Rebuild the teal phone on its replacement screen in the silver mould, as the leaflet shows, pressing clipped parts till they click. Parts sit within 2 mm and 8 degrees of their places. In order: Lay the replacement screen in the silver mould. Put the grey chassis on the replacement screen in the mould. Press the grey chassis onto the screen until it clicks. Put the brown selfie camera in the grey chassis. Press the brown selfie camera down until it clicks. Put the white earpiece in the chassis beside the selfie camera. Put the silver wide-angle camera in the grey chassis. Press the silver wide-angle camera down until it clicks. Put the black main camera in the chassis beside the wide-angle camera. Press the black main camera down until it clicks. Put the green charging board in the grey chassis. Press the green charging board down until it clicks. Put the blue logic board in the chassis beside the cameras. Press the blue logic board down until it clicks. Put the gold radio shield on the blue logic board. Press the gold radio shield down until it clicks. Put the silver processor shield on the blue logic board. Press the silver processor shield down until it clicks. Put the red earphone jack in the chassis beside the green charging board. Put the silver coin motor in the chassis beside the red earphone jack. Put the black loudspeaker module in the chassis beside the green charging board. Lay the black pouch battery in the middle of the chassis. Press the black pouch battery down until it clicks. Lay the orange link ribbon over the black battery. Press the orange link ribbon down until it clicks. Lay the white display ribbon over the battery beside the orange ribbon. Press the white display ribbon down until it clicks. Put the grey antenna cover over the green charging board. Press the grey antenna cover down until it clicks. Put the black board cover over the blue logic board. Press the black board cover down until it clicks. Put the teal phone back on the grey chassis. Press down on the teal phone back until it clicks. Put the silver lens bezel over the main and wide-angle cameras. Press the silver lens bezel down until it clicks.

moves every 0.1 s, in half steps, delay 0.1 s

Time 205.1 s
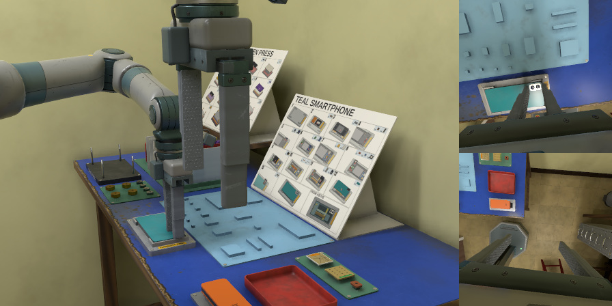C514 R496540385500600500535500406128e460470308 L470610518500600500542500409033e424527588

L508492504500500500466
L508498504
hold
L501504502
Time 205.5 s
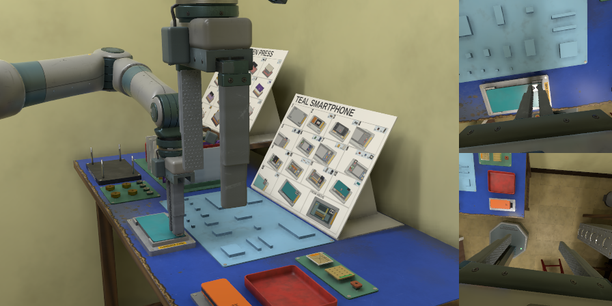C514 R496540385500600500535500406128e460470308 L471609518500600500542500409000e424526588

L498506501
L498510501
L498512501
L498514501
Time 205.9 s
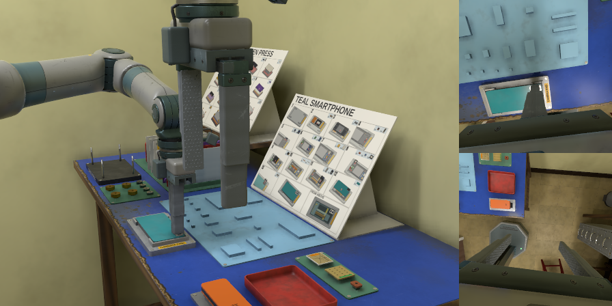C514 R496540385500600500535500406128e460470308 L471610518500600500542500409000e425527588

L498516501
L498516501
hold
hold
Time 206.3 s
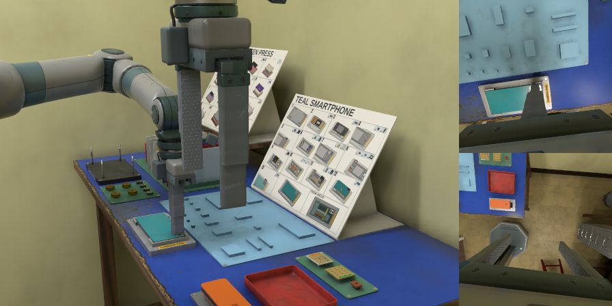C514 R496540385500600500535500406128e460470308 L471610518500600500542500409000e425527588

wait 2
L498502501
L498484501
L496452501e497466499
L496416501
L494384500
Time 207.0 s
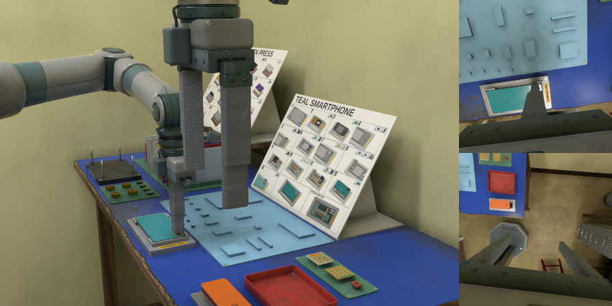C514 R496540386499600500535500406128e460470308 L471606518500600500542500409000e424524588

L489370500500500500540
L485370501500500500540
L477380502500500500540
L463408504501500502540
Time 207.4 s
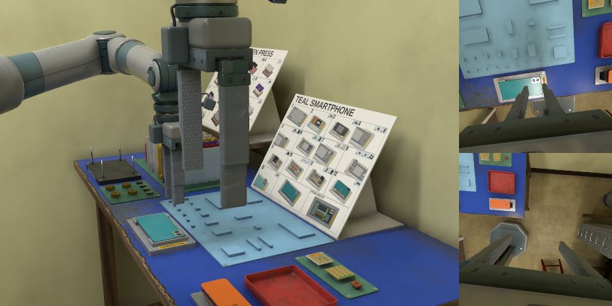C514 R496540385500600500535500406128e460470308 L469587518500600500542500409046e421513588

L451438504501500502540
L451466504501500502540e467478514
L457484504500500500540
L472494504500500500513
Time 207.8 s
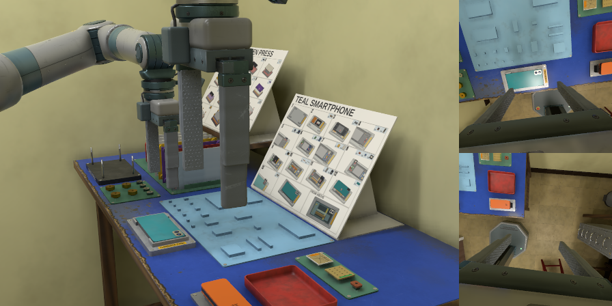C514 R496540385500600500535500406128e460470308 L463579519500600500542500409126e416509590

hold
hold
hold
hold
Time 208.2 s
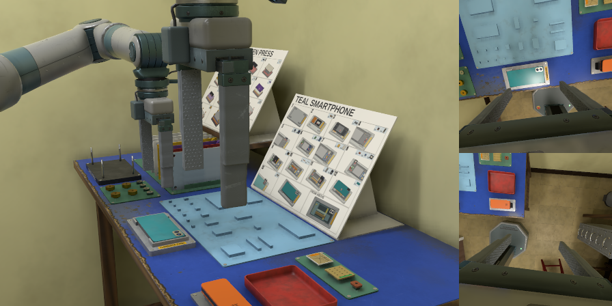C514 R496540385500600500535500406128e460470308 L461579519500600500542500409128e415508590

hold
hold
hold
hold
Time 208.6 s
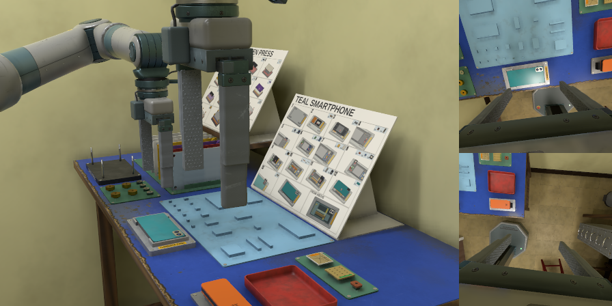C514 R496540385500600500535500406128e460470308 L461579519500600500542500409128e415508590

hold
hold
hold
hold
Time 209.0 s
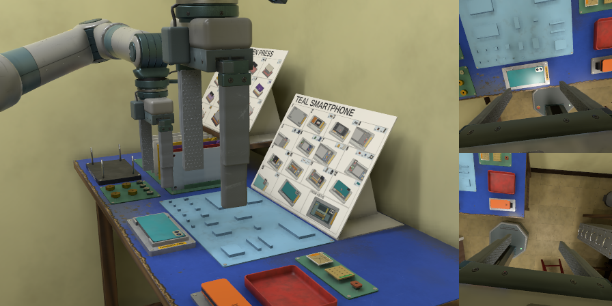C514 R496540385500600500535500406128e460470308 L461579519500600500542500409128e415508590

done
